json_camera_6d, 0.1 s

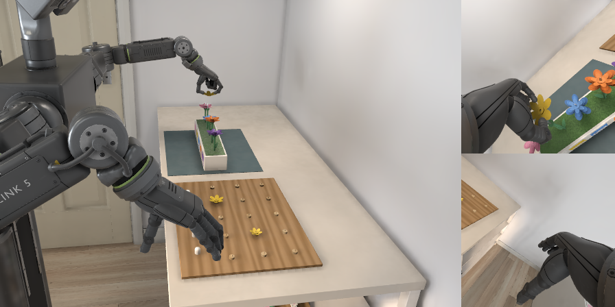R -72 133 594, -4 90 42, 100 0 9, 81, tips 13 -10 103, 18 89 104, 3 90 105, -11 90 102, -24 88 86. L -81 -220 1554, -4 91 42, -99 3 -16, 21, tips 14 -16 91, 14 -62 92, 5 -37 56, -8 -34 50, -18 -34 45. Base. Camera 661, 4 -91 -42
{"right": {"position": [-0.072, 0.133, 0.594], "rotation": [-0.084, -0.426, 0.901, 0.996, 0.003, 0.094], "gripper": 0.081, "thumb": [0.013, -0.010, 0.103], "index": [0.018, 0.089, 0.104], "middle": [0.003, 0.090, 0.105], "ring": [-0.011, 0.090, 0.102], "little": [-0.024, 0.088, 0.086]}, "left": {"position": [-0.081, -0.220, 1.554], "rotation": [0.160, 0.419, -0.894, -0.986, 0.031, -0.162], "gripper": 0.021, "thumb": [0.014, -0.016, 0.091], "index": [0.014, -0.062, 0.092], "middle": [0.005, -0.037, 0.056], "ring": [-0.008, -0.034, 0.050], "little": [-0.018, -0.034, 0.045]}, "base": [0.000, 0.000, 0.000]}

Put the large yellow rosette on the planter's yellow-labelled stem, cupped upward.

{"right": {"position": [-0.072, 0.133, 0.594], "rotation": [-0.084, -0.426, 0.901, 0.996, 0.002, 0.094], "gripper": 0.081, "thumb": [0.013, -0.010, 0.103], "index": [0.018, 0.089, 0.104], "middle": [0.003, 0.090, 0.105], "ring": [-0.011, 0.090, 0.102], "little": [-0.024, 0.088, 0.086]}, "left": {"position": [-0.085, -0.224, 1.572], "rotation": [0.162, 0.426, -0.890, -0.986, 0.032, -0.164], "gripper": 0.006, "thumb": [0.013, -0.019, 0.090], "index": [0.014, -0.058, 0.090], "middle": [0.005, -0.037, 0.057], "ring": [-0.008, -0.034, 0.050], "little": [-0.018, -0.034, 0.045]}, "base": [0.000, 0.000, 0.000]}
